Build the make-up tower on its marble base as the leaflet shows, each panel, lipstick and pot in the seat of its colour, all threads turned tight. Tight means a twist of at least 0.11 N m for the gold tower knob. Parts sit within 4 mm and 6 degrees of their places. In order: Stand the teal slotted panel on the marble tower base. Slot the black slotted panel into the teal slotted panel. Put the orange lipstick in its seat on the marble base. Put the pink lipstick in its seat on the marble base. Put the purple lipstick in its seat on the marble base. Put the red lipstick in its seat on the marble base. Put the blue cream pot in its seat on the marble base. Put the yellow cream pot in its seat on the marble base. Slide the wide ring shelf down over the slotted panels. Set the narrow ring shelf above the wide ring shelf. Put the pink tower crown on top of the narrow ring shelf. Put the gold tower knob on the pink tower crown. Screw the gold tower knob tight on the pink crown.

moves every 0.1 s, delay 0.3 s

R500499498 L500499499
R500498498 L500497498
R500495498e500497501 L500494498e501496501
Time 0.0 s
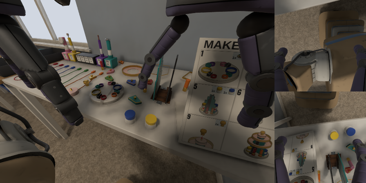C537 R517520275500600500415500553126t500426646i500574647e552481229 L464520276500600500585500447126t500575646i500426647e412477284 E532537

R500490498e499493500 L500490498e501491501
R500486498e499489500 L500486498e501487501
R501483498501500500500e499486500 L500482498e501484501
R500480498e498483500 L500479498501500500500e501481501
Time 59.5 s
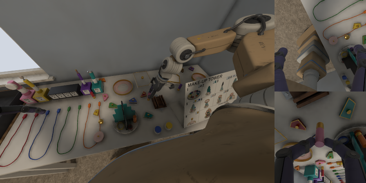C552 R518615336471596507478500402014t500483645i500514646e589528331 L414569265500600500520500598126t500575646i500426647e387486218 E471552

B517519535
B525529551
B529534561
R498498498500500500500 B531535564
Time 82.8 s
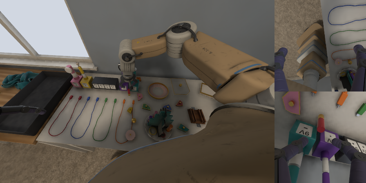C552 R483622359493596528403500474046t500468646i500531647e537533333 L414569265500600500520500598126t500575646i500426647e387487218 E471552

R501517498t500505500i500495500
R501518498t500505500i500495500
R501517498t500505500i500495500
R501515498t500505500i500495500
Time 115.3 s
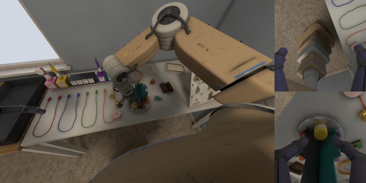C552 R491621326513597520415501553046t500469646i500531647e523522325 L414569265500600500520500598126t500575646i500426647e387487218 E471552

R473485518496500503500
R479489525496500503500
R483493531497500503500
R489496535497500504500
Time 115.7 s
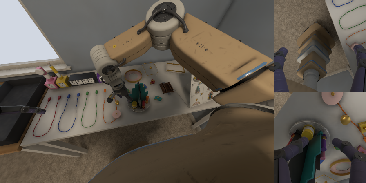C552 R478614328511598514416501554046t500469646i500531647e518520322 L414569265500600500520500598126t500575646i500426647e387487218 E471552

R496498536497500503500
R504498536497500503500
R510498534497500503500
R520499530497500503500
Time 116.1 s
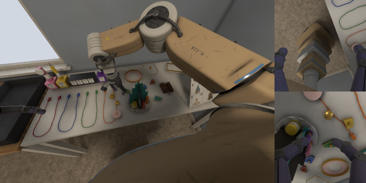C552 R470611340507599509416501554046t500469646i500531647e514521319 L414569265500600500520500598126t500575646i500426647e387487218 E471552

R527499525497500503500
R529499519498500503500
R526498512498500502500
R516498505
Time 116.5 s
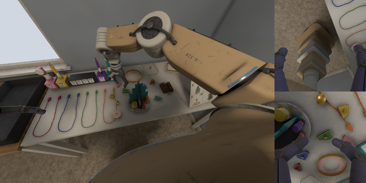C552 R473611355503600503415501553046t500469646i500531647e514525320 L414569265500600500520500598126t500575646i500426647e387487218 E471552

R507499501
R502499498
hold
hold
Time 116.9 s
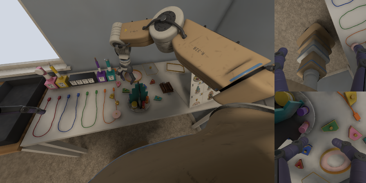C552 R482611361500600500415500553046t500469646i500531647e522524326 L414569265500600500520500598126t500575646i500426647e387487218 E471552

hold
hold
hold
R502499498
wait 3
B501494503
B502484509
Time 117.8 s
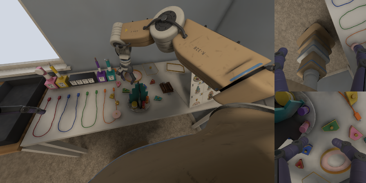C552 R483611361500600500415500553046t500469646i500531647e523524326 L414569265500600500520500598126t500575646i500426647e387487218 E471552

B504471517
B506460523
R505499500 B507450528
B508443532
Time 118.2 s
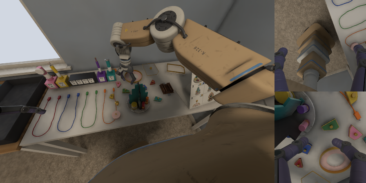C552 R483611361501600500415501553046t500469646i500531647e524524326 L415569265500600500520500598126t500575646i500426647e387487219 E471552

B510437536
B511435537
B510434538
B510435537
